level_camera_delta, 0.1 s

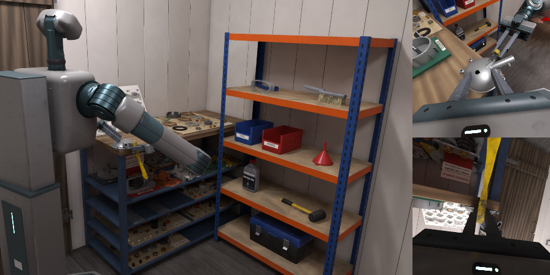R -357 599 1812, -78 27 56, -57 5 -82, 21. L -466 564 1868, 75 65 11, 15 0 -99, 58. Base. Camera 1470, 1 28 96, 100 -4 0

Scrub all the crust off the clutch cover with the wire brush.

R489478506499500499479 L501514499499500503500 B500500500
